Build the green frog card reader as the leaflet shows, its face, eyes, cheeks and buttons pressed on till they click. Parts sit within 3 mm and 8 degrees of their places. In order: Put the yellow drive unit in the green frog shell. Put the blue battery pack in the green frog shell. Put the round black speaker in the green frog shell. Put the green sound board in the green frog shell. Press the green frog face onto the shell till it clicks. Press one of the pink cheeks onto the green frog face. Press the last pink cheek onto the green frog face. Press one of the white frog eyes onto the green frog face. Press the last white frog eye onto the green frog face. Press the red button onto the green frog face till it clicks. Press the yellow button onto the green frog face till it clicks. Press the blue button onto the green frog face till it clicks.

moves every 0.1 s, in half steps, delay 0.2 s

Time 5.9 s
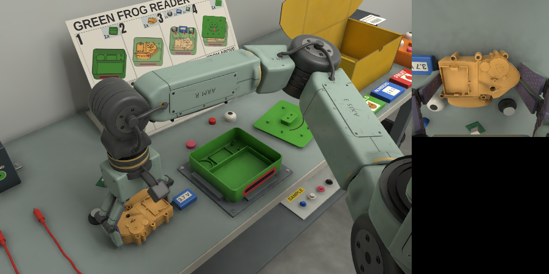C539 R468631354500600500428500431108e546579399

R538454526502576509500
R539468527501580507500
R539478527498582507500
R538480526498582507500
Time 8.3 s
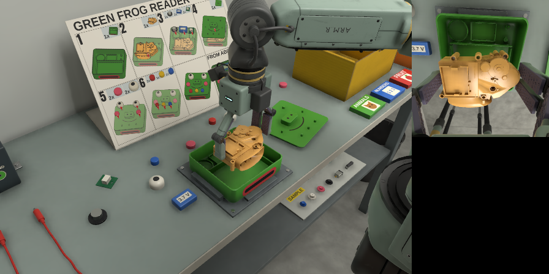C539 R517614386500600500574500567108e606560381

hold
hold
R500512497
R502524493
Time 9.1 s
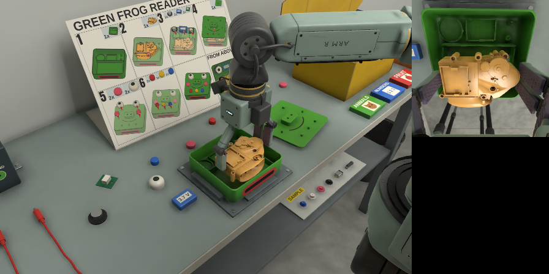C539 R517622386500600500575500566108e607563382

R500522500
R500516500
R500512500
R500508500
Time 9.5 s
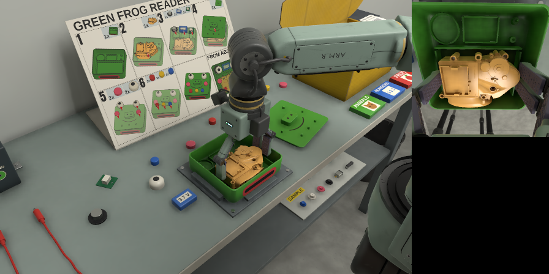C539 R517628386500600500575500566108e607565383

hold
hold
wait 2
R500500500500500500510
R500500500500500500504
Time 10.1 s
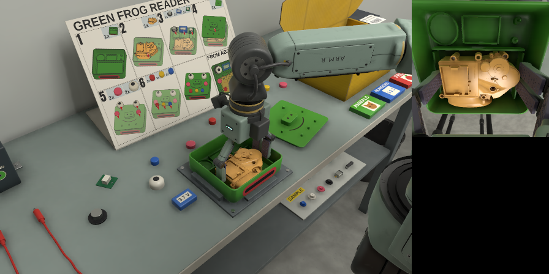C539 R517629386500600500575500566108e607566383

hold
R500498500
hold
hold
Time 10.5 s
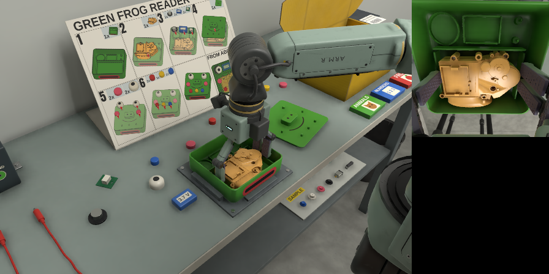C539 R517629386500600500575500566112e607566383

hold
R500498500
R500494500
R500486500
R500476500
R499462498
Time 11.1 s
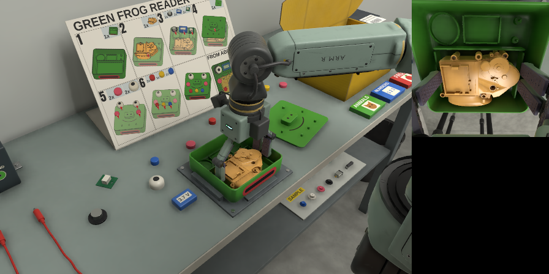C539 R517628386500600500575500566112e607566383

R496454498500500500460
R486452493501500502460e488500508
R474458485503500503460e478514521
R446474470509500508462e458506528
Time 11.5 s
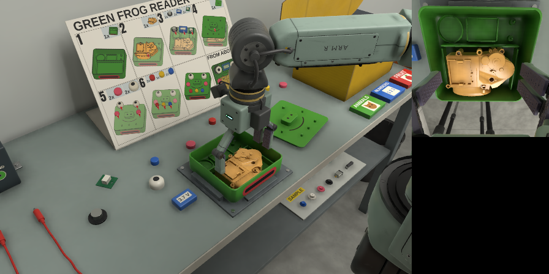C539 R517621386500600500575500566111e607563381

R420488455513500510500e437488530
R405498444508498506500e407500545
R404504445498498501500e390504546
R413516450490500495500e388502538
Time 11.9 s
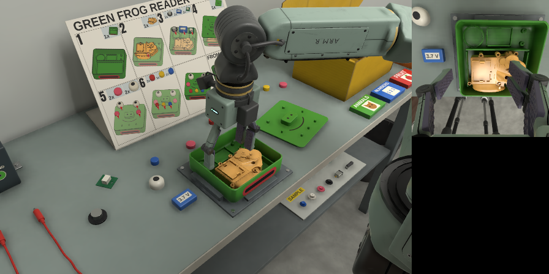C539 R507615380495600506575499566080e599563386

R435524461488500489500
R461528476491500492500
R484530490
R499518498498500501500
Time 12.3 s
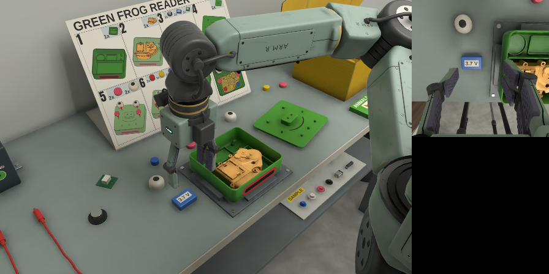C539 R489618369499600502574499567068e577563394

hold
hold
R500502500
R500504500500500500489
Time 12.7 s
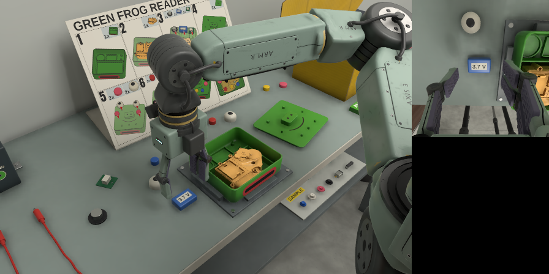C539 R487622368500600500574500567068e574564395

R500520497
R500538494
R502542496
R500532500
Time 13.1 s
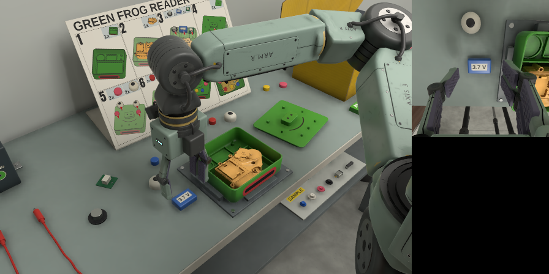C539 R487623368500600500574500567064e574565395

R500520500
hold
R500502500
R500500500
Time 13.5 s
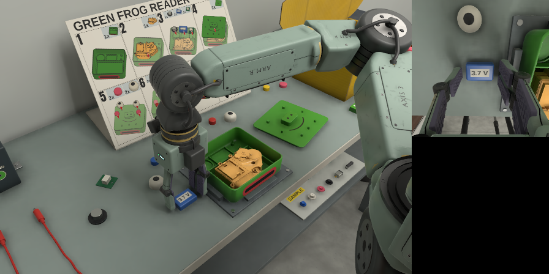C539 R488630368500600500574500567057e573567396

R500500500500500500475
hold
hold
hold
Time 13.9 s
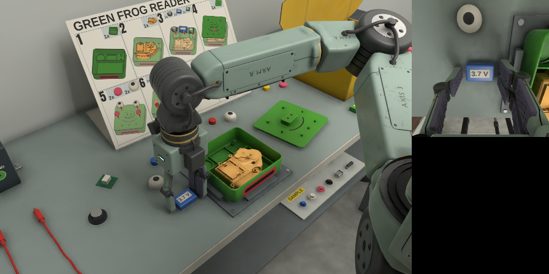C539 R488631367500600500574500567054e573568396

hold
hold
hold
hold
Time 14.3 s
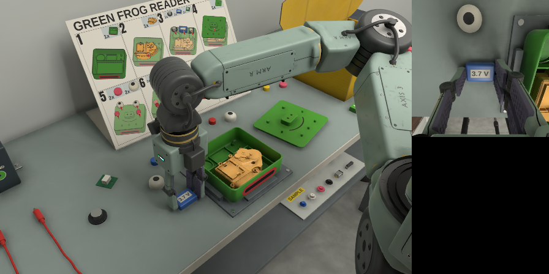C539 R487631367500600500574500567044e573567396

hold
hold
R500482500
R501460502
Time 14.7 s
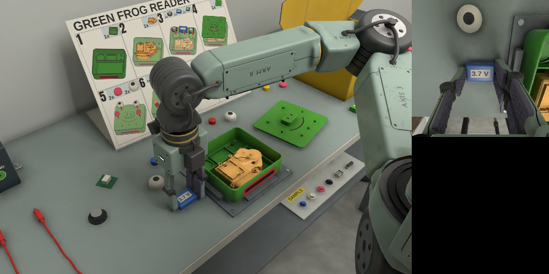C539 R487631367500600500574500567044e573567396

R508436512
R519424526
R537428553
R551448575
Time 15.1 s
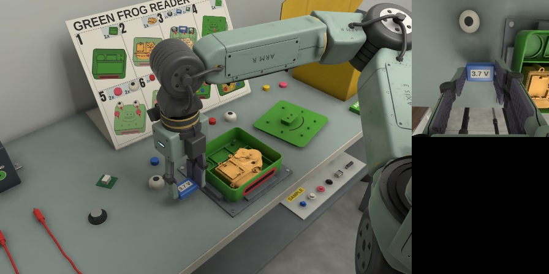C539 R488621369500600500574500567044e574565395

R563470593500502500500
R566490596
R561504587e555530490
R548514572
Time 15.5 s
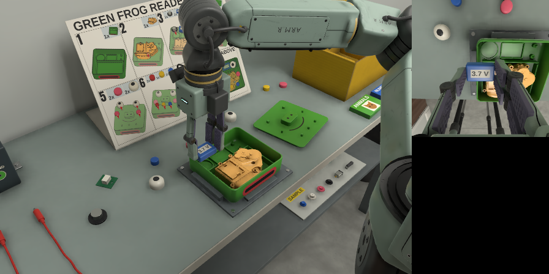C539 R499612385499600500575501566044e587564392

R528524542
R513528518
R503520503
hold
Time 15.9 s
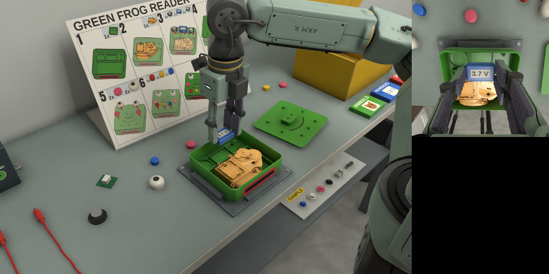C539 R508615397500600500575500566044e596569390

hold
R499500498
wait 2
R500510500
R498518501
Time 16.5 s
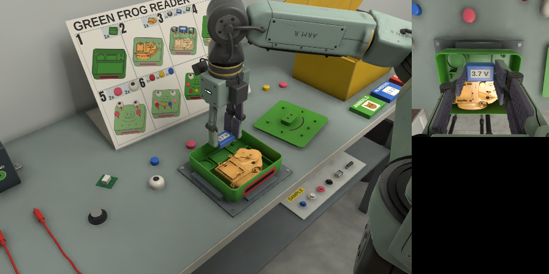C539 R508617397500600500575500566044e597570390

R498526501
R500528500
R498530501
R497528505
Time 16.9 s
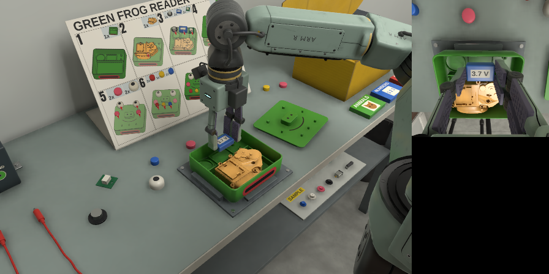C539 R507620397500600500575500566044e597572391

R497524503
R500520500
R500518500
R500518500
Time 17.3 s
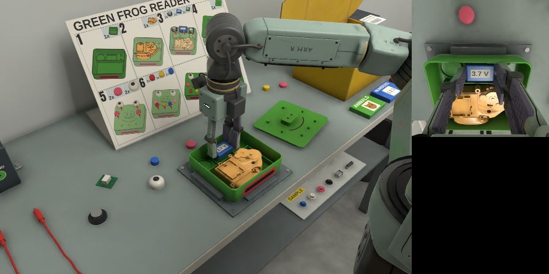C539 R507626398500600500575500566044e597574391

R500520500
R500524500
hold
hold
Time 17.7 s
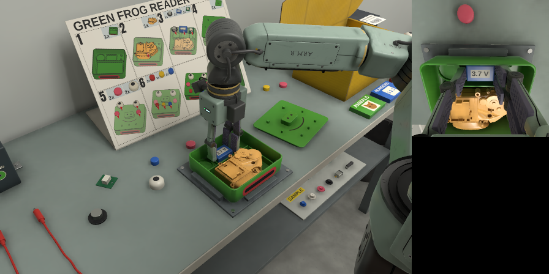C539 R507628398500600501575500566044e597575392

hold
R500510500
R500502500499500498510
R500500500499500498506
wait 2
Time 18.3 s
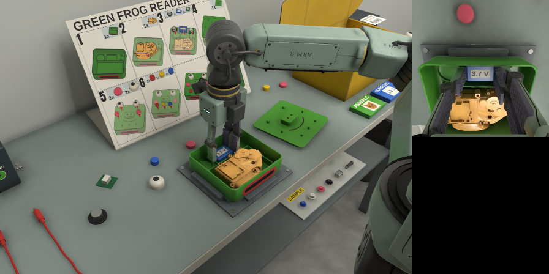C539 R507628398500600500575500566044e597575392

hold
hold
R500492500
R500484500
R502476499
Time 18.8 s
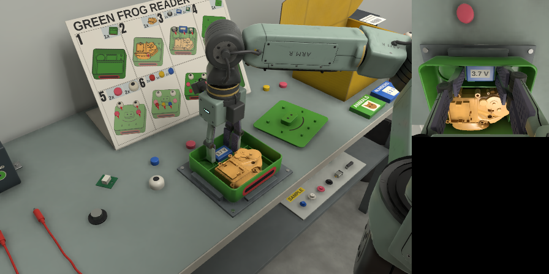C539 R507628398500600500575500566050e597575392

R503472497
R503462497
R497456497501500502490
R481454490505500503500
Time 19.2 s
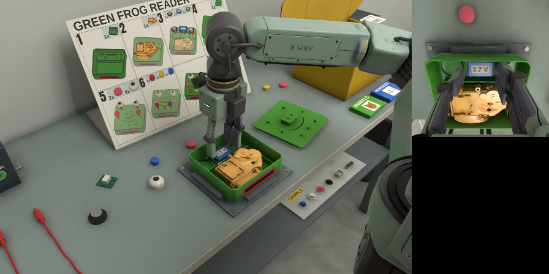C539 R507624398500600500575500566050e597573391

R459456477512500511500
R429472460528502526500e484482500
R402488447543504542500e487488503
R389496437544502552500
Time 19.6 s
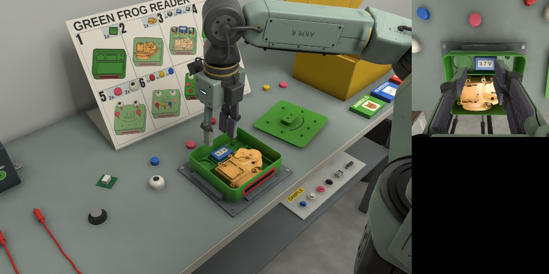C539 R503615395497600504575500566040e595568390

R386498434534500552500
R385498430518500545500
R388500433499500530500
R388504430477498504500
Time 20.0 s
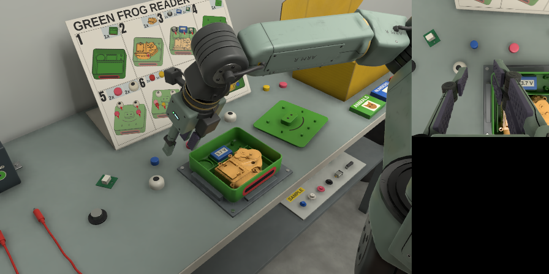C539 R482613383466589531575506565040e589565392

R395510432459498477500
R402516434452498456500e325508507
R417526442453498448500
R438538455465498456500
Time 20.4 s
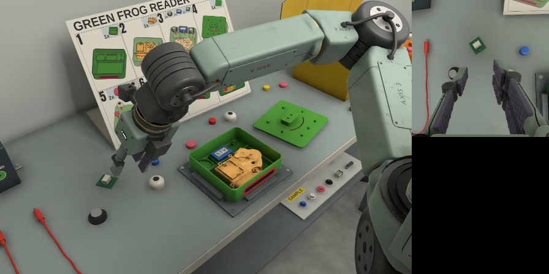C539 R460613369463591520575517564040e564564395

R460542471480500473500
R481528484492500488500
R495512497497500497500
hold
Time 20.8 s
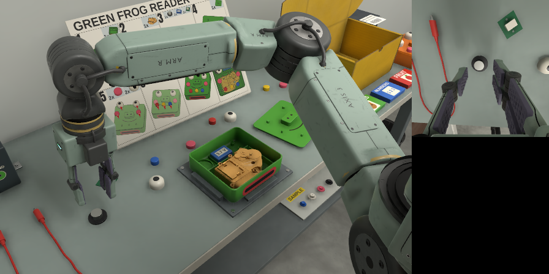C539 R447620359492600496579509561040e536568393

hold
hold
R499518498
R498538494
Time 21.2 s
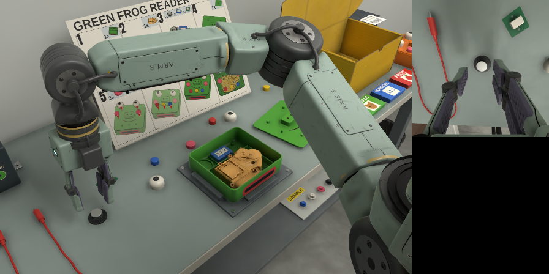C539 R446622359493600494579509561040e534569393

R498544494
R499534496500500500495
R500518500
R500508500
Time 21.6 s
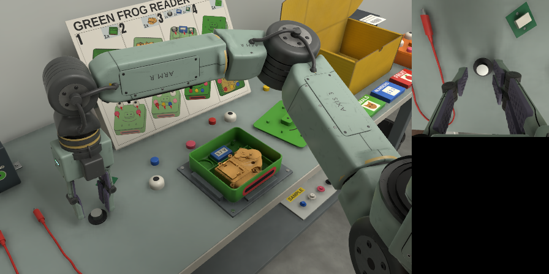C539 R446628358493600494579509561040e534571394

R498502501
R500502500500500500474
hold
hold
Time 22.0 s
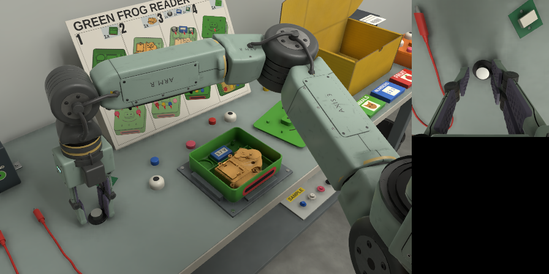C539 R445630358493600495579509561035e534572394

hold
hold
hold
hold
